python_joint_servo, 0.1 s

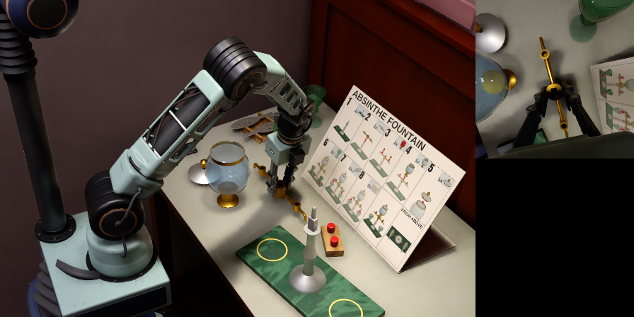R joints 8 40 30 105 -14 39 -71, 494 175 42, -2 17 -98, 99 12 0, 33. Torso joints 281. Base. Camera -152 -1002 1222, 32 71 -63, 91 -41 0
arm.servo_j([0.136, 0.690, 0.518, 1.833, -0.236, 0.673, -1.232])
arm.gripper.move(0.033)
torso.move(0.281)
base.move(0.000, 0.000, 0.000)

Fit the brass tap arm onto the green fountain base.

arm.servo_j([0.183, 0.627, 0.551, 1.839, -0.207, 0.731, -1.262])
arm.gripper.move(0.000)
